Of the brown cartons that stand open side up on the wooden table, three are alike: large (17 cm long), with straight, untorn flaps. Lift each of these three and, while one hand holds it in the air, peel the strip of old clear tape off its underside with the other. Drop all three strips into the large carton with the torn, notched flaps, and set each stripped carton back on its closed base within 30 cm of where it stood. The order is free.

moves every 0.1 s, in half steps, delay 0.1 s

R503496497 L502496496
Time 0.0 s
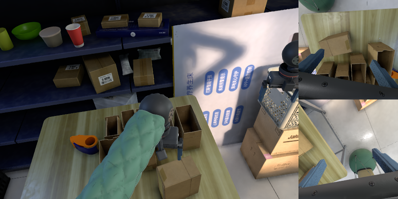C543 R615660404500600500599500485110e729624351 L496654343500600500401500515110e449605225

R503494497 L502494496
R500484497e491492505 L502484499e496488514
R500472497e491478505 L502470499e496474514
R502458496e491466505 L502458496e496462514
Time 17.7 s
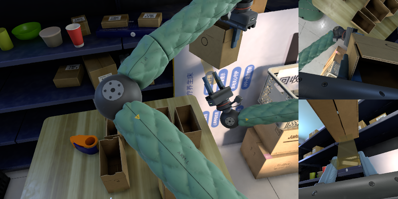C543 R553652441462432563585500552047e686642369 L566604420500600500448500586002e474587342

R497562503480500488500
R502528499489500493500
hold
hold
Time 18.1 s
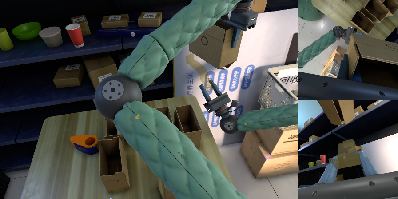C543 R552662442458442570585500552047e687644369 L566603420500600500448500586002e474587342

hold
hold
R503496497500500500500
R502494496 L503496495
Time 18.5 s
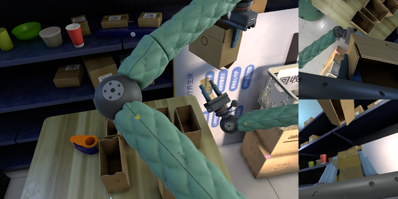C543 R552662442458442570585500552047e687644369 L565604420500600500448500586002e474587342

L502496493
L501496494
hold
hold
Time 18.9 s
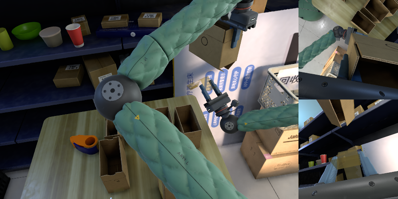C543 R552662442458442570585500552047e687644369 L565604419500600500448500586002e474587342

L461496477
L422496458
L398496447e432534442
R499494496 L398496447e438532442
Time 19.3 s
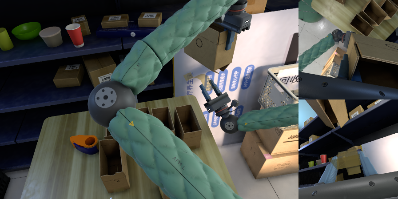C543 R552662442457442570585500552047e687644369 L558604416500600500448500586002e467590337

L403496450e443534443
R505498496 L410500452e448540445
R508498494496496495500 L415522456500506500500e448546442
R507494489494492492500 L420546459500514500500
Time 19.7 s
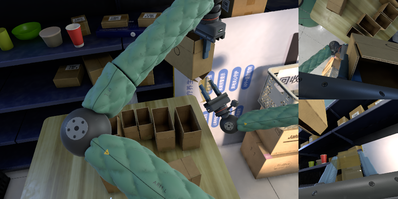C543 R552662442457442570585500552047e687644369 L536604405500600500448500586002e454597323

R507494487491490492500 L422560458500518503500
R505494483491490492500 L422560458501516502500
R505494483492490491500 L420558459500516500500
R505494483492490491500 L423558459500516500500
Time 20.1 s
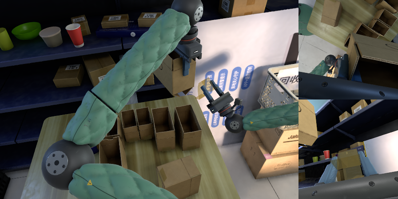C543 R553662439450449570582498557047e693639369 L519616397500600501458499591002e443609309

R506494485492490491500 L423560459500518500500
R506494485491490492500e510474500 L423562459500518500500
R506494485491490492500 L422562458498516501500
R505494483492490491500 L424560461500516503500
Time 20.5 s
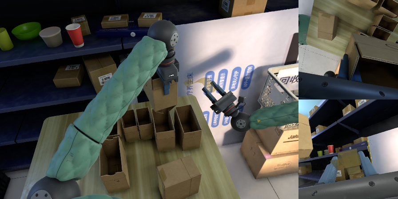C543 R553661436441458569577497564047e699632368 L500631388501600500471500596002e433625289

R507496484494490492500 L430562464501514502500
R507496484492490493500 L437568466500514500500
R507494484491490492500 L448574470500512500500
R507494484492490491500 L457580476500510500500
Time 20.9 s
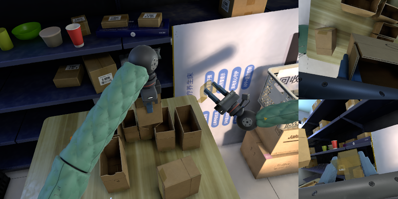C543 R554661433434465567572496569047e704627367 L485646381501600500482500598002e430633274

R506494485492490491500e506476498 L466584481501506502500
R505496483491490492500e503474497 L476588486501504502500e498524466
R506494482491490492500 L484596490500504500500e498520476
R507496484492490491500 L492600493e499514483
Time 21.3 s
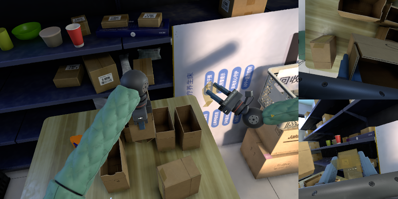C543 R555660431428473564567496574047e706622367 L479662378500600500486500599002e429637266

R506494485492490491500 L499602496e500504490
R506496485492490491500 L503604497e499506493
R507494484492490491500 L502606499
R508496481491490492500 L502606499
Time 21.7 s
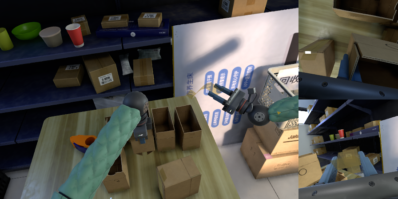C543 R556660427421483559561496579047e711614365 L478688377500600499487501599002e428641261

R506494482491490492500 L502602496
R506494482492490491500 L502600496
R506494482492490491500 L502594499
R506496482491490492500 L502584499e503500526
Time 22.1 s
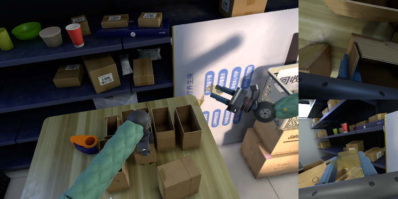C543 R557660424416491554555498584047e714609363 L477710377500600499487501599002e428639262

R506494482491490492500 L502564499503500500500
R506494482494490492500e513502497 L502552499
R506494488496494495500e506510501 L502536496
Re498518504 L500518497500500500520
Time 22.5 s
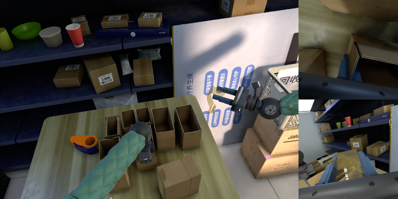C543 R558659421413498549549500587047e717607362 L478723377500600500487500599002e429640263

hold
hold
R500496497
L503494497
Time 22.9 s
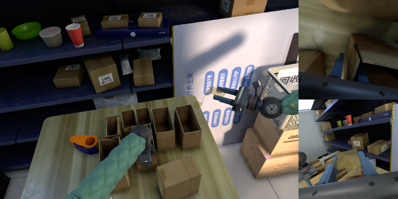C543 R558660421413499549549500587047e718607362 L477726377500600500487500599022e429640264

hold
hold
hold
hold
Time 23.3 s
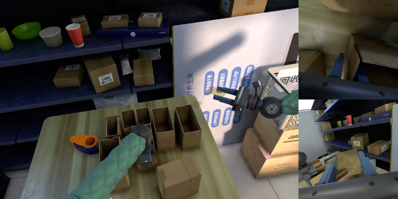C543 R558659421413499549549500587047e718607362 L478726377500600500487500599022e429640264

hold
hold
R500496497
hold
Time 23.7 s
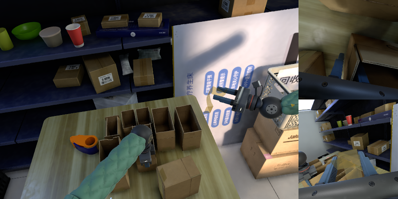C543 R558660421413499549549500587047e718607362 L477726377501600500487500599022e429640264

hold
hold
R500498497 L502452499500500500511
L502408499
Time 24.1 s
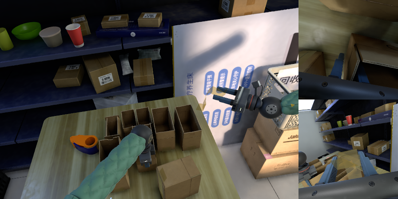C543 R558660421413499549549500587047e718607362 L477726377501600500487500599022e429640264

R502496496 L504384502
L508392504500502500540
L523400512500506500540
L537412524498510501540
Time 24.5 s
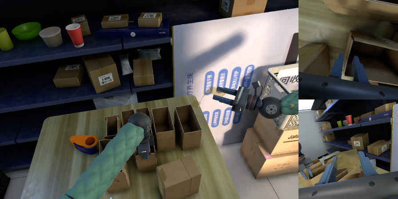C543 R558660421413499549549500587047e718607362 L478706378501600501488499599026e428640261

R502498499 L557426539498514501521
L570438549500518500500
L580440554500520500500
L581442553500522500500
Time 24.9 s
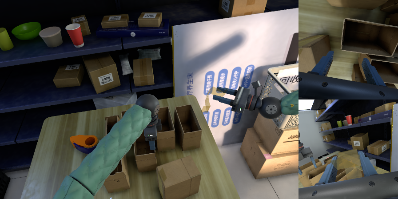C543 R558660421413499549549500587047e718608362 L489690386500600500497500600068e430635273

L581442553500522500500
L580444554500520500500e531456599
L580444554502520499500
L580442554502520499500
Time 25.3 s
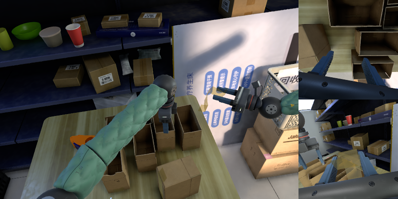C543 R558660421413499549549500587047e718607362 L507677399500600500515500599068e436625297

L581446553500522500500
L580446554500522500500
L581444555500522500500e553454594
L581442553500520500500e556452588
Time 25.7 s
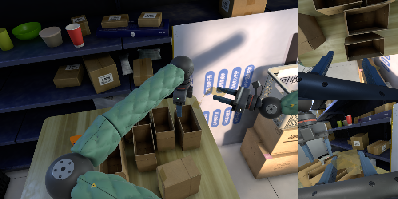C543 R558660421413499549549500587047e718607362 L522668409500600500528500596068e442619311

L581442553503520500500
L580448551503520500500
L571462543500518500500
L562478532500514500500
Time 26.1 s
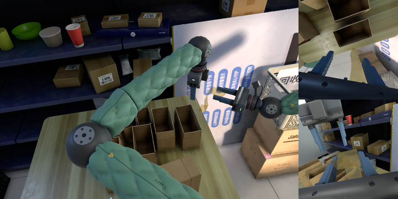C543 R558660421413499549549500587047e717607362 L540656423500600500544500590068e456609331

L547502516502510499500
L534524504e524500530
L525540493500502500500
L524546488
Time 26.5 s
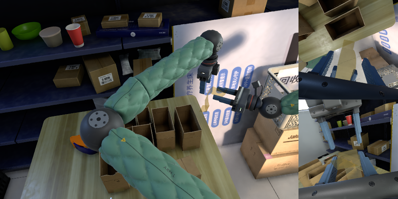C543 R558660421413499549549500587047e717607362 L549657426501600500549500587068e460608335

L524554485
L520550486
L514530491
hold
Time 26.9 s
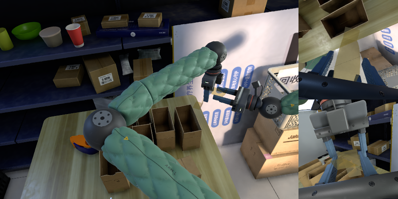C543 R558660421413499549549500587047e717607362 L553668424500600500549500587068e461611337

hold
L502494496502500499460
L502496496500500500460
L500498497500500500460
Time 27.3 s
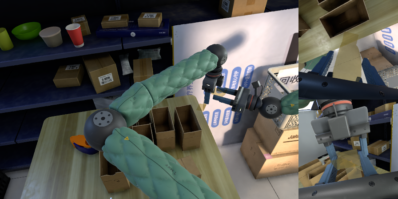C543 R558660421413499549549500587047e717607362 L553670424501600500549500587068e461612337

hold
L502496499500500500460
L503496497500500500490
L503496497500500500490
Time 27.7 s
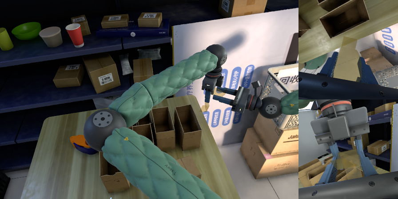C543 R558660421413499549549500587047e717607362 L553670424500600500549500587048e461612337

L503496497500500500490
hold
hold
hold
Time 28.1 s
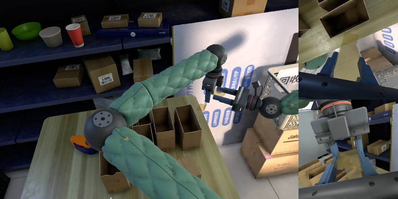C543 R558660421413499549549500587047e717607362 L553670424501600500549500587048e461612337

hold
R502496496500500500514
hold
hold
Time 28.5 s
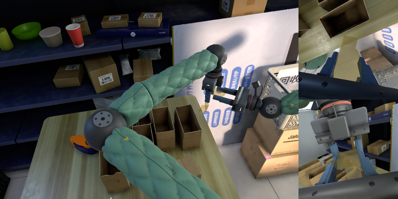C543 R558660421413500549549500587047e717607362 L553670424501600500549500587048e461612337

L500496497
R500496497
hold
R521496485 L494496502
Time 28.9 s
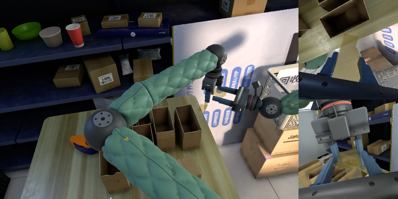C543 R558660421413500549549500587061e717607362 L553670424501600500549500587048e461612337

R559496465e553508486 L478496510e501502504
R568492460501502502500e559504483 L451494503501504502500e487502484
R540484473505504503500e525504493 L423490478501514502500
R509482485508508507500 L399490455500520500500
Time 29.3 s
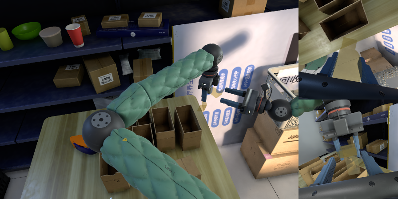C543 R567660416413499549549500587061e726605359 L548670425500600500550500587048e459611335

R497480493509510508500 L392492449500522500500
R502484496506510508500 L399492451500524500500
R507484497506510508500 L403490453500524500500
R509482495508510509500 L403488450498524501500
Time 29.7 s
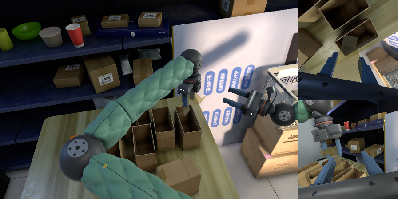C543 R568656415417492555556498583061e725606359 L524668415501600500565499576048e444619314

R507480492509510508500e483512508 L400488450498524501500
R504480492508510507500e481508508 L401490451500522500500
R501482492506510508500e483512508 L400490450500522500500
R502484493506510508500e486520509 L396492448500522500500
